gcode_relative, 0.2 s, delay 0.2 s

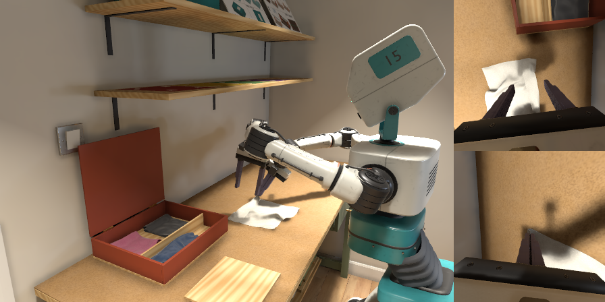R 600 -91 39, 47 16 -87, -86 -14 -49, 2. L 550 79 123, 17 4 -99, 97 16 17, 80. Base. Camera -179 1092 596, 62 -75 -25, -77 -63 -1

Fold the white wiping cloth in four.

T1 G91 G1 X1.4 Y-0.1 Z-6.2 A0.0 B1.6 C0.0 S27.7
T2 G91 G1 X1.9 Y2.7 Z0.1 A-0.5 B0.1 C-3.0 S76.2
